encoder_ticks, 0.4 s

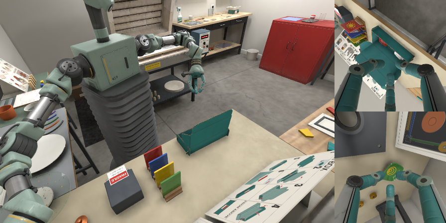R joints 49 61 -43 67 72 -83 73, 565 -646 935, 35 -35 -87, 58 -65 50, 26, tips 0 -21 147, 19 11 146, -18 11 147. L joints 39 83 -46 129 107 -47 -5, 422 262 1046, 43 -61 -67, -38 55 -74, 26, tips 0 21 147, 18 -10 147, -18 -10 147. Torso joints 434. Base. Camera 838 -437 1549, -54 57 -63, 76 65 -7
2603,2742,1559,2813,2864,1108,2879,26,0,-21,147,19,11,146,-18,11,147,2488,2995,1522,3514,3261,1508,1990,26,0,21,147,18,-10,147,-18,-10,147,434,0,0,2048

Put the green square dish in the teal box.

2661,2682,1554,2670,2824,1095,2874,26,0,-21,147,19,11,146,-18,10,147,2488,2997,1522,3516,3261,1511,1989,26,0,21,147,18,-10,147,-19,-10,147,434,0,0,2048
